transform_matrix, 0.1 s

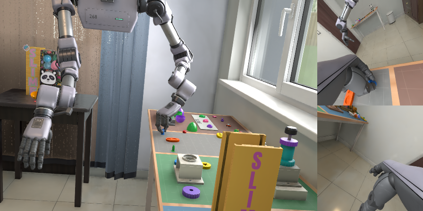R 610 -132 8, 0 0 -100, 100 0 0, 96, tips 15 -12 123, 26 105 124, 5 106 125, -16 106 122, -40 102 103. L 227 305 24, 0 0 -100, -51 86 0, 5, tips 15 -36 124, 21 -56 126, 5 -58 125, -11 -40 61, -27 -38 56. Base. Camera 1600 171 450, -97 7 -22, 5 99 10
right matrix: -0.001 1.000 0.000 0.610 1.000 0.001 0.001 -0.132 0.001 0.000 -1.000 0.008; gripper: 0.096; thumb: 0.015 -0.012 0.123; index: 0.026 0.105 0.124; middle: 0.005 0.106 0.125; ring: -0.016 0.106 0.122; little: -0.040 0.102 0.103
left matrix: -0.863 -0.505 0.000 0.227 -0.505 0.863 0.002 0.305 -0.001 0.002 -1.000 0.024; gripper: 0.005; thumb: 0.015 -0.036 0.124; index: 0.021 -0.056 0.126; middle: 0.005 -0.058 0.125; ring: -0.011 -0.040 0.061; little: -0.027 -0.038 0.056
base: 0.000 0.000 0.000

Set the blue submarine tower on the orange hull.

left gripper: 0.000; thumb: 0.016 -0.046 0.122; index: 0.021 -0.051 0.124; middle: 0.005 -0.053 0.123; ring: -0.011 -0.041 0.059; little: -0.027 -0.038 0.055
